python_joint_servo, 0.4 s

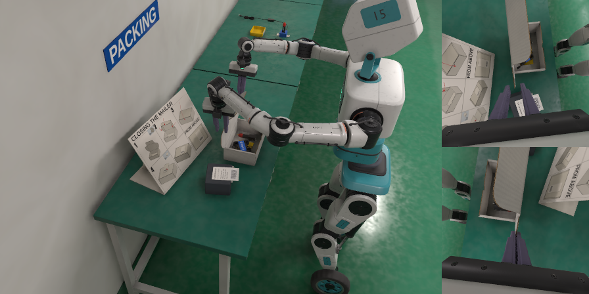R joints 83 24 -69 58 85 -95 -57, 604 -161 183, 1 21 -98, 100 -1 0, 2. L joints 94 23 -81 53 98 -94 -57, 606 161 234, -1 -22 -98, -100 -3 1, 28. Torso joints 387. Base. Camera 242 1422 1341, 21 -70 -68, -96 -28 0
right.servo_j([1.445, 0.416, -1.204, 1.005, 1.475, -1.657, -0.994])
right.gripper.move(0.002)
left.servo_j([1.639, 0.409, -1.420, 0.927, 1.709, -1.647, -1.001])
left.gripper.move(0.028)
torso.move(0.387)
base.move(0.000, 0.000, 0.000)

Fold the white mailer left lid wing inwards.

right.servo_j([1.445, 0.416, -1.204, 1.004, 1.476, -1.657, -0.995])
right.gripper.move(0.000)
left.servo_j([1.591, 0.417, -1.424, 0.968, 1.677, -1.596, -1.012])
